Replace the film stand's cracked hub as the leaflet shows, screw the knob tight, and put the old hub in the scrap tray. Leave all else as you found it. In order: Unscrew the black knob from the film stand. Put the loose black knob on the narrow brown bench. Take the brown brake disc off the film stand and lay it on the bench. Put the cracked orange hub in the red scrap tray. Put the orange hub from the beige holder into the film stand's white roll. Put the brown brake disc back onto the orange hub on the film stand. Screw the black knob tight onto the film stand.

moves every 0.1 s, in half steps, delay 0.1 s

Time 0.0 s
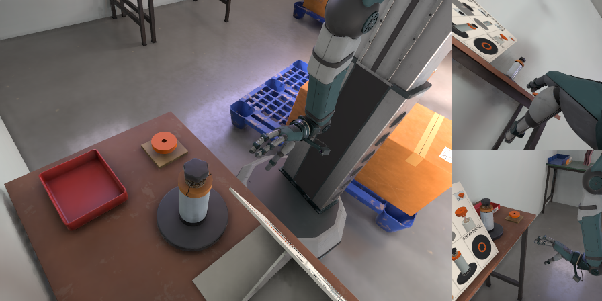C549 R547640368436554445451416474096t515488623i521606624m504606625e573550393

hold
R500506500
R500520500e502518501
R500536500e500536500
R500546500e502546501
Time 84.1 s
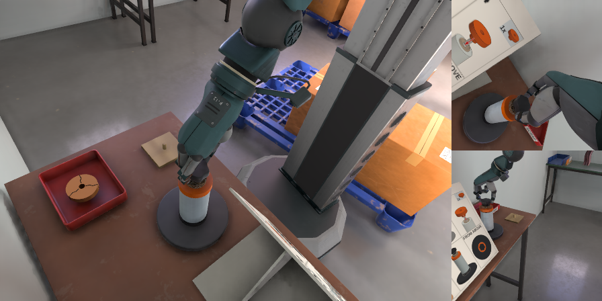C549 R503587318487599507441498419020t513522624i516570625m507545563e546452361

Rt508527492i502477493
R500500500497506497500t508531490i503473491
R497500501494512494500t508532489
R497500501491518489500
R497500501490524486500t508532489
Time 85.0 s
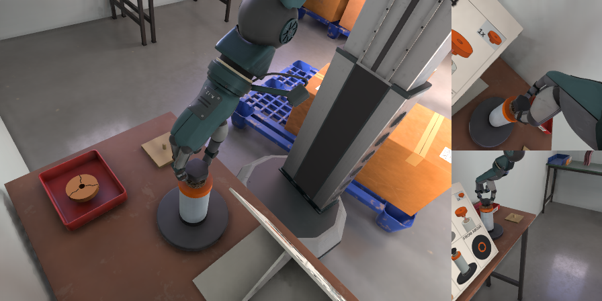C549 R503587318501600496423498436019t514523624i515570625m507545563e545453362

R497502503486522491500
R497502501491516495500
R497502501495508496500
hold
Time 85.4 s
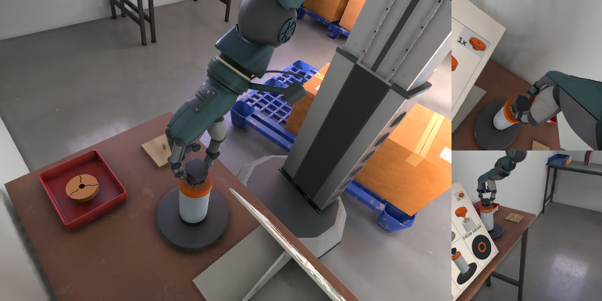C549 R503587318505599488415498447019t513523624i515570625m507545563e544453362

hold
R497502501496506499500
R497504501491512495500
R495504503487520494500
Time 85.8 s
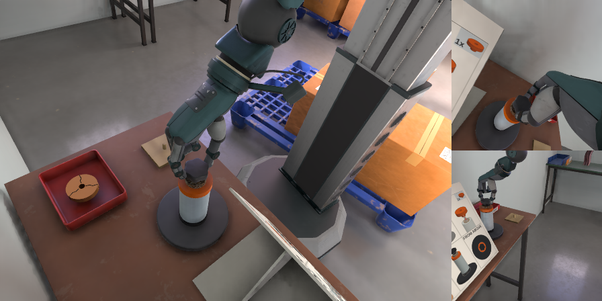C549 R503587318506599486414498449019t513523624i515570625m507545563e544453363

R494504504484524492500t511531489i504472490
R496504505485522493500
R497504503489516496500
R495504503492510497500
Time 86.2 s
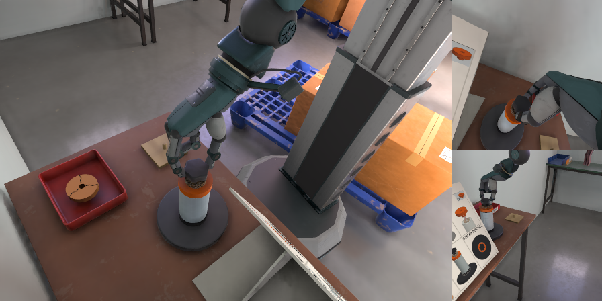C549 R503587318508596475408498462019t513523624i516570625m507545563e543454363

R496504501
hold
hold
R499500497508492503500t509524493i502479494
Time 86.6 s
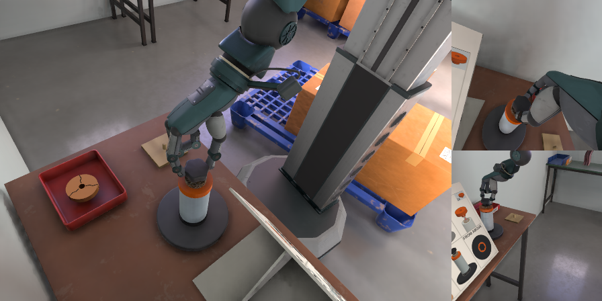C549 R503587318508596473407498464019t513523624i516570625m507545563e543454363

R500498494515482507500t503508499i500493499
R501498492518474510500t500499500i500501500
R500500494520472511500t500497500i501503500
R502500494521468513500t500496500i501505500
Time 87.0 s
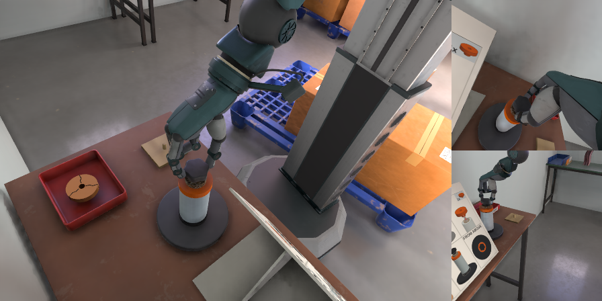C549 R503587318506599486414498449023t513521624i515572625m507545563e544453362

R502500494524462517500t501492500i501509500m500499505
R504500495525456521500i500506500m500500506
R506500496524456523500t502496500i500502500m500500506
R506500496519464519500t501500500m499500506
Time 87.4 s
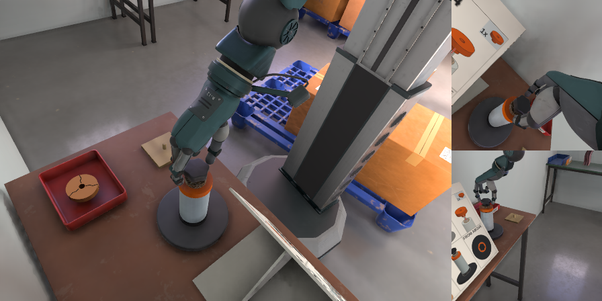C549 R503587318493600503434498425033t514514624i516579625m507544569e545452361

R503500497512474515500
R501500498506486508500m500500504
Rm500500502
hold
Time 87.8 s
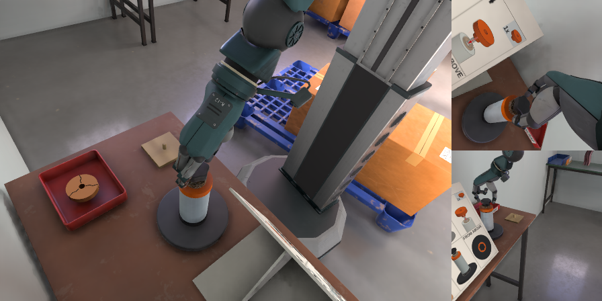C549 R503587317485599508444498417031t515515624i516578625m506544574e546452361

hold
Rt500512500i499489500
hold
Rt500504500i500495500
R500500500t501507498i501495498m500500499
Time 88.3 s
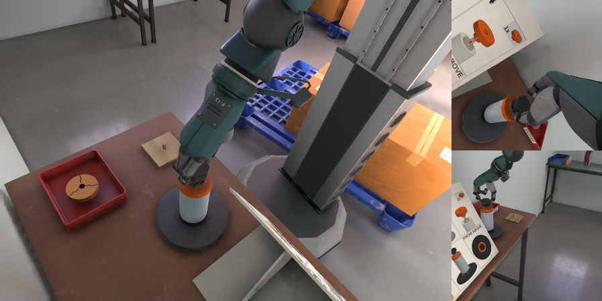C549 R503587317485599508444498417022t515521625i515571625m506544574e546452361

Rt502519495i503483495m500500497
Rt503530491i504473491
Rm500500497
Rt503531490i503472490m500500497
Ri503472490m500500497
Rm500500497
